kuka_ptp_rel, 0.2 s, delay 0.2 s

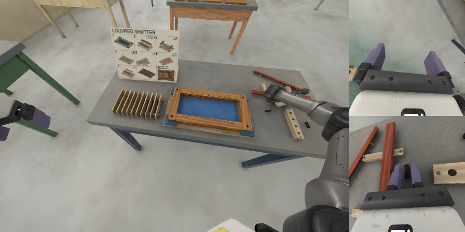R joints 68 74 -100 62 -142 80 127, 382 -825 13, -29 -82 -49, -91 39 -12, 21. L joints 117 56 -102 101 107 -97 45, 501 323 290, 0 0 -100, 0 -100 0, 94. Torso joints 307. Base. Head -21 60. Camera 222 -24 587, 47 -18 -87, -36 -93 0

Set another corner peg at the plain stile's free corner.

R: PTP_REL {A1 0.00, A2 0.10, A3 -0.01, A4 0.19, A5 -0.13, A6 -0.12, A7 -0.02}
R: GRIP(7.1)
